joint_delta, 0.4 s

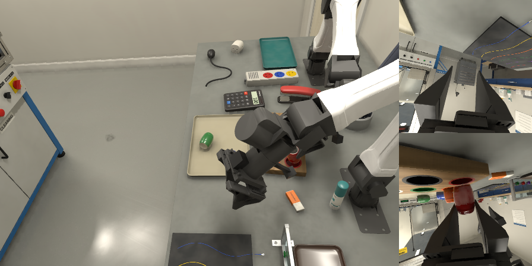R joints 82 29 94 12 133 33, 226 194 71, 74 42 -52, -51 86 -3, 36. L joints -12 -15 128 21 92 3, 398 373 118, 69 18 -70, -26 96 -1, 51. Camera 393 753 707, 12 -70 -70, -99 -7 -10

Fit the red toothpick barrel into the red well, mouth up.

R500508520463500498490
